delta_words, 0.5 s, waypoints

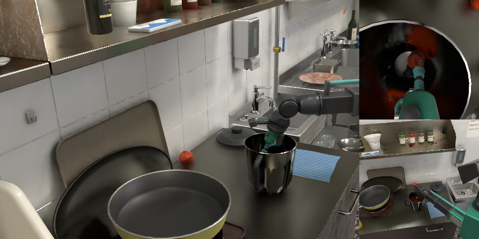R 253 643 1269, -38 92 5, -38 -21 90, 40. Camera 762, -2 36 93, 100 6 0

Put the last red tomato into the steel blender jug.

R left 50 up 85 away 40 tipaway 5 ccw 10 tipright 1
